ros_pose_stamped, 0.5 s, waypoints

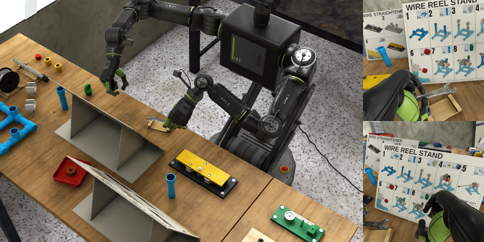R 555 -283 146, 2 52 -85, 100 -1 1, 8, tips 18 31 107, 18 63 108, 7 44 74, -10 40 66, -22 39 59. L 512 -95 61, 18 -48 -86, -96 -29 -4, 3, tips 18 -33 107, 19 -57 108, 6 -44 65, -10 -42 58, -22 -41 52. Base. Camera 1493 802 1497, -52 -44 -73, -63 78 -2
right_pose: {position: {x: 0.5548, y: -0.2833, z: 0.1458}, orientation: {x: -0.681, y: -0.680, z: -0.196, w: 0.185}}
right_gripper: {position: 0.0075}
right_thumb: {thumb_x: 0.0180, thumb_y: 0.0308, thumb_z: 0.1066}
right_index: {index_x: 0.0177, index_y: 0.0626, index_z: 0.1078}
right_middle: {middle_x: 0.0067, middle_y: 0.0440, middle_z: 0.0738}
right_ring: {ring_x: -0.0098, ring_y: 0.0402, ring_z: 0.0656}
right_little: {little_x: -0.0215, little_y: 0.0394, little_z: 0.0594}
left_pose: {position: {x: 0.5123, y: -0.0951, z: 0.0614}, orientation: {x: 0.770, y: -0.581, z: 0.224, w: 0.140}}
left_gripper: {position: 0.0025}
left_thumb: {thumb_x: 0.0183, thumb_y: -0.0332, thumb_z: 0.1069}
left_index: {index_x: 0.0186, index_y: -0.0569, index_z: 0.1085}
left_middle: {middle_x: 0.0064, middle_y: -0.0445, middle_z: 0.0646}
left_ring: {ring_x: -0.0099, ring_y: -0.0421, ring_z: 0.0578}
left_little: {little_x: -0.0217, little_y: -0.0414, little_z: 0.0522}
base: {forward: 0.0000, left: 0.0000, turn_left: 0.000}

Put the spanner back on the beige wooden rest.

right_pose: {position: {x: 0.5547, y: -0.2831, z: 0.1459}, orientation: {x: -0.681, y: -0.681, z: -0.196, w: 0.185}}
right_gripper: {position: 0.0074}
right_thumb: {thumb_x: 0.0175, thumb_y: 0.0315, thumb_z: 0.1061}
right_index: {index_x: 0.0183, index_y: 0.0620, index_z: 0.1079}
right_middle: {middle_x: 0.0067, middle_y: 0.0440, middle_z: 0.0739}
right_little: {little_x: -0.0212, little_y: 0.0387, little_z: 0.0586}
left_pose: {position: {x: 0.5028, y: -0.1371, z: 0.0373}, orientation: {x: 0.781, y: -0.564, z: 0.229, w: 0.138}}
left_gripper: {position: 0.0000}
left_thumb: {thumb_x: 0.0180, thumb_y: -0.0372, thumb_z: 0.1045}
left_index: {index_x: 0.0193, index_y: -0.0527, index_z: 0.1063}
left_middle: {middle_x: 0.0064, middle_y: -0.0446, middle_z: 0.0650}
left_ring: {ring_x: -0.0100, ring_y: -0.0421, ring_z: 0.0578}
left_little: {little_x: -0.0213, little_y: -0.0409, little_z: 0.0528}
base: {forward: 0.0001, left: 0.0001, turn_left: 0.000}
